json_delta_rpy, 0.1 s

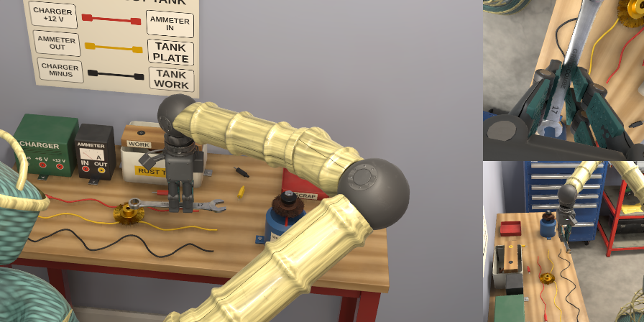R 605 -164 930, 0 0 -100, 98 20 0, 18. Camera -654 -541 2111, 76 15 -63, 22 -98 3

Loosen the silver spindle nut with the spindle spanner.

{"arm": {"position": {"x": -5.1, "y": 21.4, "z": -14.9}, "rotation": {"roll": 0.2, "pitch": 0.1, "yaw": -1.2}, "grip": 0.00}}
